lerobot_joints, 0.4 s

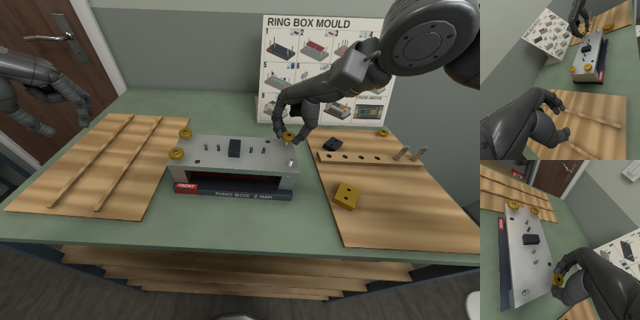R joints 141 51 -100 112 101 -64 27, 509 -137 109, 0 0 -100, 80 60 0, 21, tips 14 28 124, 24 63 125, 7 64 125, -10 43 56, -22 42 51. L joints 127 65 -77 97 114 -84 -14, 506 281 150, 1 -1 -100, -60 80 -1, 34, tips 15 -23 124, 24 -71 125, 6 -71 125, -10 -40 66, -22 -39 60. Torso joints 111. Base. Head -4 30. Camera 228 -6 335, 68 -7 -73, -7 -100 2
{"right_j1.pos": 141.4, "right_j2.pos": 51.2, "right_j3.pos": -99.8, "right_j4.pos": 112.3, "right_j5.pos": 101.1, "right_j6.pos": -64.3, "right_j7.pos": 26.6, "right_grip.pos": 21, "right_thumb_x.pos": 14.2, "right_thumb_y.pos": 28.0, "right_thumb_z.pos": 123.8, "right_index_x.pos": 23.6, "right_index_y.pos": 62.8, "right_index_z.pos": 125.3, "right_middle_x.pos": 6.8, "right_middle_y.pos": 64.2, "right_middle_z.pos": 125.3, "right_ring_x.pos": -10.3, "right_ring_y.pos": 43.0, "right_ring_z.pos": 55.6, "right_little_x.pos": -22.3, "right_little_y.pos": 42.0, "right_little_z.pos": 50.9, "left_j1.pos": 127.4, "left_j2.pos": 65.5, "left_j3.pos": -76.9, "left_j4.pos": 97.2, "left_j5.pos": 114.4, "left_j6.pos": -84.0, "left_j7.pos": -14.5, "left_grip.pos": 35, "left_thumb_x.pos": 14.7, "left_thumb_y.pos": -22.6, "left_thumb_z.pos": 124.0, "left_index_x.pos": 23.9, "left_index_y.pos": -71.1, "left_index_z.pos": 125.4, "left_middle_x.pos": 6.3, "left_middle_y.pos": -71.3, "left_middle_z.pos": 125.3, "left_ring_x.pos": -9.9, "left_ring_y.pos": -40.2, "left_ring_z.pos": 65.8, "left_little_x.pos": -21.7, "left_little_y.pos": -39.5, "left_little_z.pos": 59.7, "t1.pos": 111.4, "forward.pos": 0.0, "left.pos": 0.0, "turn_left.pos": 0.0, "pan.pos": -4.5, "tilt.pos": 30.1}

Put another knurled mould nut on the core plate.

{"right_j1.pos": 140.6, "right_j2.pos": 51.5, "right_j3.pos": -100.1, "right_j4.pos": 113.3, "right_j5.pos": 99.9, "right_j6.pos": -63.5, "right_j7.pos": 27.2, "right_grip.pos": 6, "right_thumb_x.pos": 15.9, "right_thumb_y.pos": 39.1, "right_thumb_z.pos": 121.2, "right_index_x.pos": 22.5, "right_index_y.pos": 57.2, "right_index_z.pos": 123.6, "right_middle_x.pos": 6.6, "right_middle_y.pos": 58.8, "right_middle_z.pos": 123.3, "right_ring_x.pos": -10.7, "right_ring_y.pos": 42.4, "right_ring_z.pos": 56.1, "right_little_x.pos": -21.9, "right_little_y.pos": 42.0, "right_little_z.pos": 51.0, "left_j1.pos": 127.4, "left_j2.pos": 65.5, "left_j3.pos": -76.9, "left_j4.pos": 97.2, "left_j5.pos": 114.4, "left_j6.pos": -84.0, "left_j7.pos": -14.5, "left_grip.pos": 35, "left_thumb_x.pos": 14.5, "left_thumb_y.pos": -22.6, "left_thumb_z.pos": 124.2, "left_index_x.pos": 24.0, "left_index_y.pos": -71.3, "left_index_z.pos": 125.5, "left_middle_x.pos": 6.3, "left_middle_y.pos": -71.2, "left_middle_z.pos": 125.5, "left_ring_x.pos": -10.0, "left_ring_y.pos": -40.3, "left_ring_z.pos": 65.5, "left_little_x.pos": -21.5, "left_little_y.pos": -39.5, "left_little_z.pos": 59.7, "t1.pos": 111.4, "forward.pos": -0.1, "left.pos": -0.1, "turn_left.pos": 0.0, "pan.pos": -4.4, "tilt.pos": 30.1}
